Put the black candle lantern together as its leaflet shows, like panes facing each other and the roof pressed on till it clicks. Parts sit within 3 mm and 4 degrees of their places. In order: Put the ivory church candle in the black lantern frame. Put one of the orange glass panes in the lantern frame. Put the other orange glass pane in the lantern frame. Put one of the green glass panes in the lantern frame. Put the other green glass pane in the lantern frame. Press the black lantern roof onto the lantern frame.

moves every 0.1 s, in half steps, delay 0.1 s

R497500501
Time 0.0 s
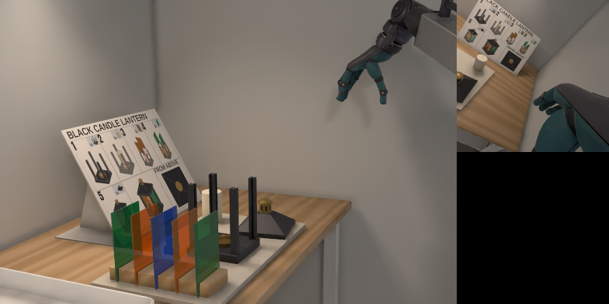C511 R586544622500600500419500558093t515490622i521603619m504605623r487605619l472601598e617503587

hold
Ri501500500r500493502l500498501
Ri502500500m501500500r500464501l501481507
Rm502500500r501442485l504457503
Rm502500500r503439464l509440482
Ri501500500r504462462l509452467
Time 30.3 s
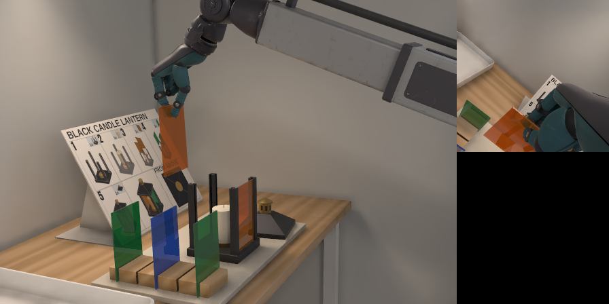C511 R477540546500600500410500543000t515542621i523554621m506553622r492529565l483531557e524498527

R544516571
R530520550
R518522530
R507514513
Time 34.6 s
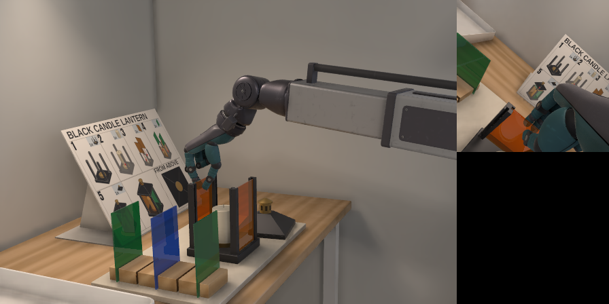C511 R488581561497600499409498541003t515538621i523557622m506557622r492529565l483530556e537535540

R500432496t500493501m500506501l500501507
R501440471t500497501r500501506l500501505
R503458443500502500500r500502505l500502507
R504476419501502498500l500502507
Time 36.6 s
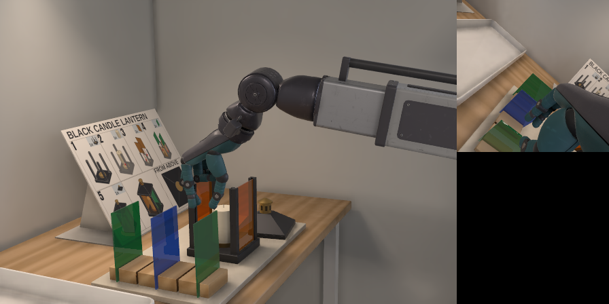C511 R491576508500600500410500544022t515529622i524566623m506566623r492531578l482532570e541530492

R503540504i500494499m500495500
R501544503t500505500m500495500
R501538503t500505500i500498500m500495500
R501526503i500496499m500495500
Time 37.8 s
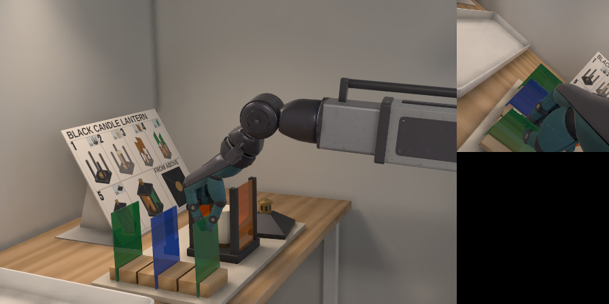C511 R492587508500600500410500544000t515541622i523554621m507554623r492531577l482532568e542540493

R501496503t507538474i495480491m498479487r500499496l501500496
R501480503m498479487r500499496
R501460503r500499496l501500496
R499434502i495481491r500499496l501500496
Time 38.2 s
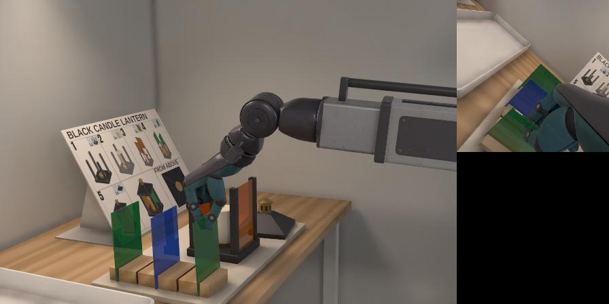C511 R492586508500600500410500544000t515541621i524553621m506553622r492530572l483531563e542538493

R499412502
R499400502r500499496l500500497
R501396503
R500400504500506500500t507538474r500500496l500500498
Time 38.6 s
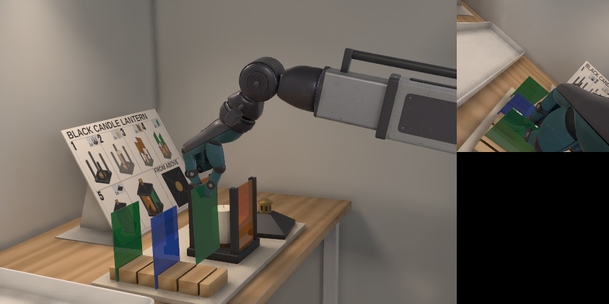C511 R492569508500600500410500544000t515542621i523553621m506553622r492528568l484531559e542524493

R499410506500514500500
R500426513500532500500
R500442521500550500500r500501498
R501456532500558500500
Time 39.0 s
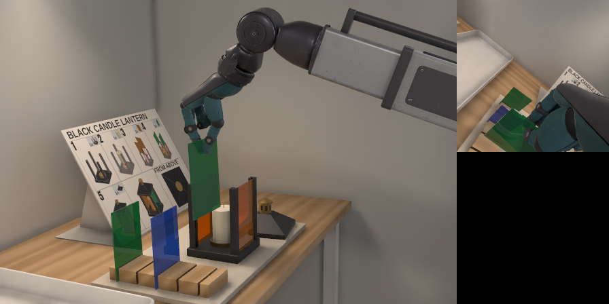C511 R492550509500600500416500554000t515542621i523553621m506553622r492528565l483531557e540508491

R502464539500562500500
R502472548500562500500
R502480553501562498500
R504488556501564498500
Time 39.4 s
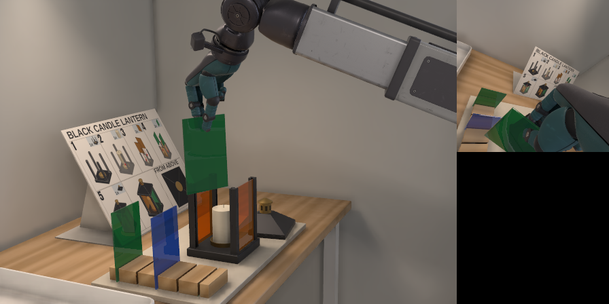C511 R492542517499600500447500585000t515542621i523553621m506553622r492529564l483531556e533501490

R504496556501564498500
R503500558501562498500
R503502558501562498500
R503504558501562498500
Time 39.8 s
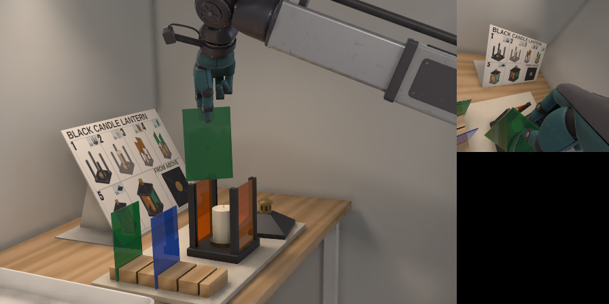C511 R493540528500600499490501599000t515542621i523553621m506553622r492529564l483531556e522499495

R503506558501560498500
R502512560501554498500
R503516558501544498500
R504520545500526500500
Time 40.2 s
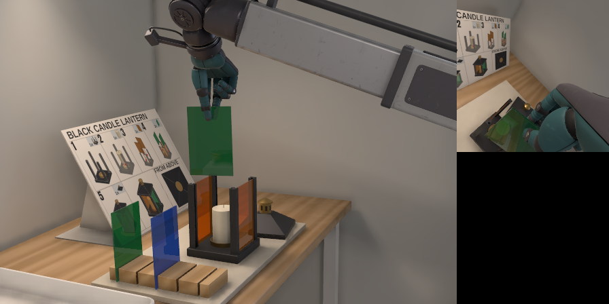C511 R494541539500600500532500595000t515542621i523553621m506553622r492529564l483531556e511499505

R504522527500510500500
R502514513
hold
hold
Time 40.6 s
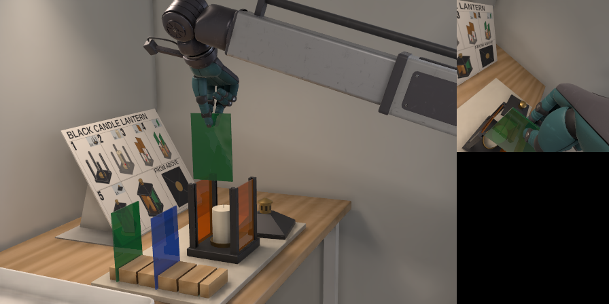C511 R494545546500600500544500590000t515542621i523553621m506553622r492529564l483531556e508503511

hold
R500502500t506538474r499500498
R500508500501498503500
R500510500
R502510501
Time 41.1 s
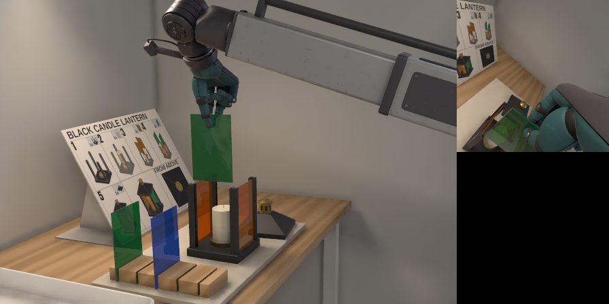C511 R494546546499600500543500590000t515542621i523553621m506553622r492529564l483531556e508503511

R499510502
R501512503
R501512503
R502510501
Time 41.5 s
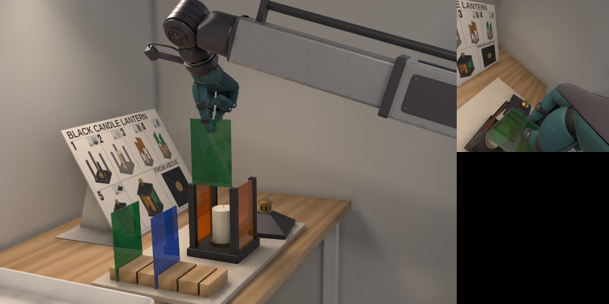C511 R494548545499600500543500590000t515542621i523553621m506553622r492529564l483531556e509505511

hold
hold
hold
R501520503
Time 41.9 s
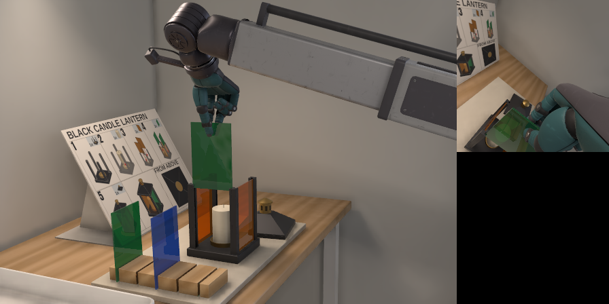C511 R494549545499600500543500590000t515542621i523553621m506553622r492529564l483531556e509507511

R501544503501500503500
R501566503
R504582502501500503500
R504588502
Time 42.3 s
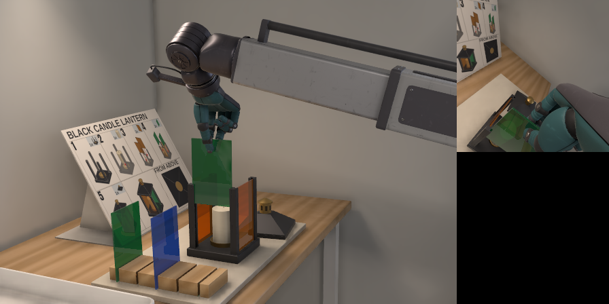C511 R494560545498600501543500590000t515542621i523553621m506553622r492529564l483531556e510514510

R504584502
R503576504
R503562504
R503544504
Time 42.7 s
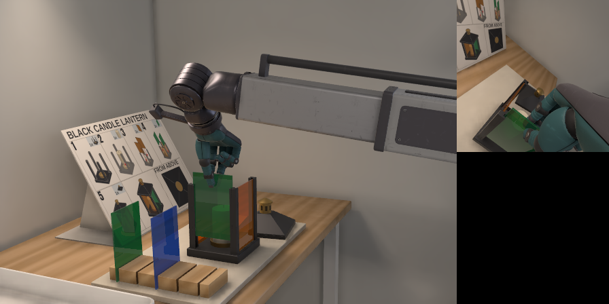C511 R494577545497600501543500590000t515541621i523553621m506553622r492529564l483531556e511530510

R503528504
R503512504
hold
hold
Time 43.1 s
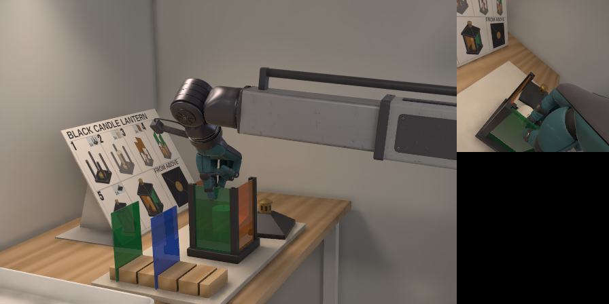C511 R494583545497600501543500591000t515541621i523553621m506553622r492529564l483531556e511536510

R503502504t504530483i497485494m499484491r500500499
R503504504t501511495i499495498m500494497
Rt500499500i500501500m500501500r499500500
R503502504r499500500
R501498503m500501500r500500499
R501494503t500501499i500501500m500501500r500500499
R501482503t500499499i500503501m500503500
